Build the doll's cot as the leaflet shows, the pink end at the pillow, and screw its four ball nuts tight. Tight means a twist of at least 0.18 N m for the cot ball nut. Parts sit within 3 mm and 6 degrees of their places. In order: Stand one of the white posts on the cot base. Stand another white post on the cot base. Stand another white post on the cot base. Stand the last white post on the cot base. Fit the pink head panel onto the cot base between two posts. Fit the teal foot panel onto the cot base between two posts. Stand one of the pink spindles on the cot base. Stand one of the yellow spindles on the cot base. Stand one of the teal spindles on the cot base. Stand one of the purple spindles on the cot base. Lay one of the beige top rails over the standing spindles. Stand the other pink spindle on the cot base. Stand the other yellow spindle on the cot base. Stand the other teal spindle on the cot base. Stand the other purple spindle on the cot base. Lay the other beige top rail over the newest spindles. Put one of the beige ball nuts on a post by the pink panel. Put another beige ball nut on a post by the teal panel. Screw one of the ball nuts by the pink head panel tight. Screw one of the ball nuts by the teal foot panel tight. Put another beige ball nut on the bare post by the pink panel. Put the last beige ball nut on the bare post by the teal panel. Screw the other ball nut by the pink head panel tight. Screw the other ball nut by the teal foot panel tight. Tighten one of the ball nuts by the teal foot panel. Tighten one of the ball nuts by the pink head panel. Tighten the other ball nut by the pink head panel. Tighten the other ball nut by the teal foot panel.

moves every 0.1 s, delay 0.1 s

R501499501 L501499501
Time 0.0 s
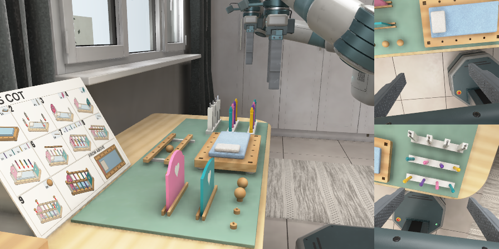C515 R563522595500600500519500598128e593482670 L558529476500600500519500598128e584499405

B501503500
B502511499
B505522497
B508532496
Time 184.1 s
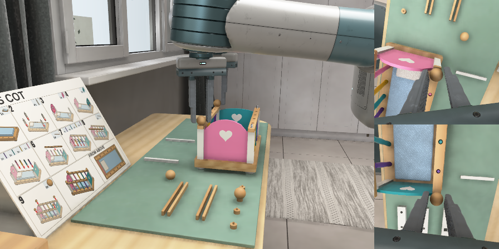C515 R527555547500600499405500530032e581469611 L510555481500600500402500482031e509490397

R501499500500435500504 L501495500500436500500e501491500
R500499499500429500500 L500495499500429500505e501491499
R500499499500426501500 L501497499500426500500e501492501
R500499499500426501500 L500498499500425500500
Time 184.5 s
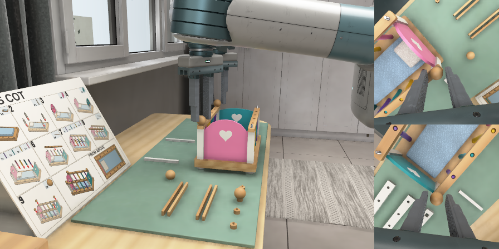C515 R527555547501600500407500462036e581472611 L510554481500600500435500424036e509488397

R501499500500425500500 L501499500500425500497e501492500
R501499500500425500500 L501499500500425500500
R501499500500425500503 L501499499500425500500
R501499499500426500500e498510501 L501499499500425500500e502490501
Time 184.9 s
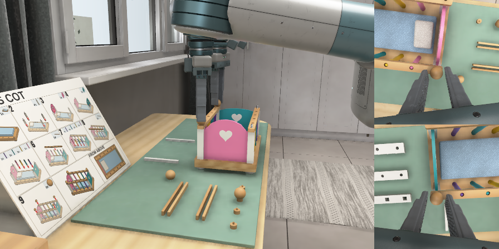C515 R527555547501600500465500406036e580475612 L510553481500600500512500401033e510485397

R501500499500426500494 L501499499500425500500
R501499499500425500500 L501499499500426500500
R501499499500425500500e499509501 L501499500500426500500e501489502
R501499500500425500500 L501499500500425500500
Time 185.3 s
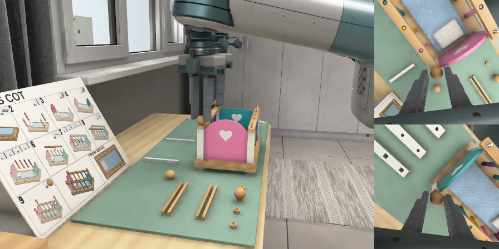C515 R527555547500600500546500411033e580479613 L510553481500600500581500442033e510482396

R501499500500425500500 L501499499500425500500
R501500500500425500500e499510502 L501499499500425500500
R500499499500425500500 L501499499500425500500e502489503
R501499499500425500500 L501499499500425500500
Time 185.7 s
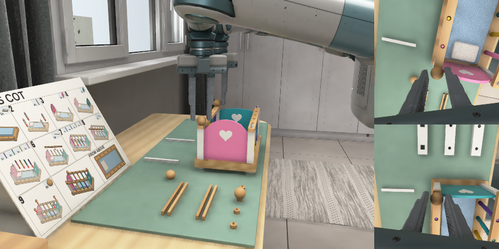C515 R527555547500600500596500474033e580481613 L510553481500600500598500521033e511478397

R501499499500425500500 L501499499500425500500
R501499499500425500500e498508500 L501499500500426500500e503488503
R501499499500426500500 L501499500500426500500
R501499499500426500500 L501499500500425500500
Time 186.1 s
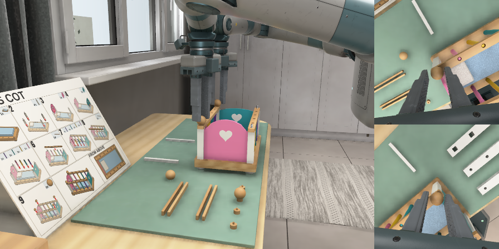C515 R527555547500600500584500553033e580484614 L510553481500600499551501586033e512474397

R501499499500425500500e498507500 L501499499500425500500e503488503
R501499500500425500500 L501501499501425500500
R501499500500425500500 L501502499501425500500e504486503
R501500500500425500500 L501503499501425500500
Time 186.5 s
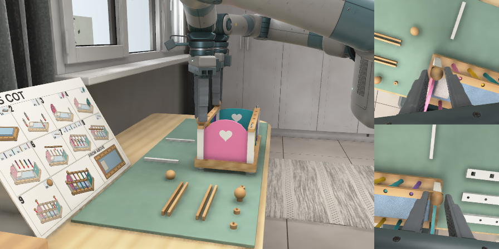C515 R527554547500600499518501598033e580486614 L510554481500600499471500596033e513470398

R501500499500428500500e497507499 L501503499500428500500
R500499500501446500500 L500502500500446500500
R500499499501468500467 L501500500500469500467
hold
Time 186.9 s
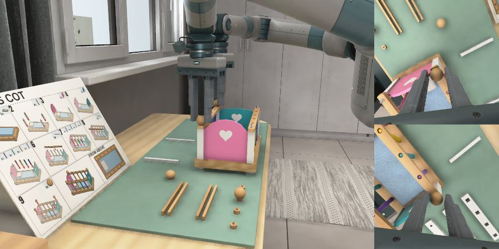C515 R527555547500600500449500586030e579488614 L510555481500600499415500553032e514465400

R501499499 L501499499
hold
R501499499500503500500 L501499499500502500500
R501499499500521500500 L501499499500520500500
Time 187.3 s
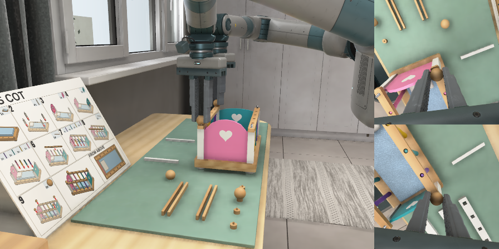C515 R527555547500600500442500582025e579488614 L510555481500600500412500547025e514465400

R501499499500543500500 L501499499500543500500e497510499
R501499499500561500500e500495499 L501499499500561500500
R501499499500570501500 L501499499500570500500
R501499499500573501500 L501499499500573500500
